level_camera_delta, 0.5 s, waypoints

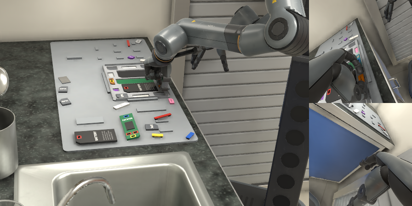R 244 779 1733, 0 100 0, -99 0 16, 96, tips 17 -13 122, 29 106 123, 6 107 125, -18 107 121. L 53 718 1427, 5 100 1, 38 -1 -93, 7, tips 17 -28 108, 25 -59 109, 6 -45 63, -13 -42 57. Camera 1546, 2 48 88, 100 -5 0

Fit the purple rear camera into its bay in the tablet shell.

Rt500500500i500500500m500500500r500500500 L482478538499485501511t501504500i501489500m500499508r500501508
